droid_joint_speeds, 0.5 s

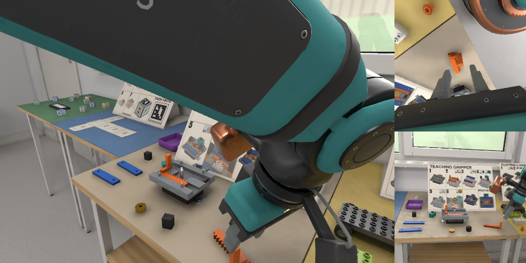R joints 48 -21 138 24 66 -102, 347 -190 90, 27 26 -93, -69 72 0, 40. Camera 78 -177 351, 92 19 -35, 20 -98 -1

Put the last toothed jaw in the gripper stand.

[-0.05, 0.06, 0.11, 0.04, -0.17, -0.03, 0.64]
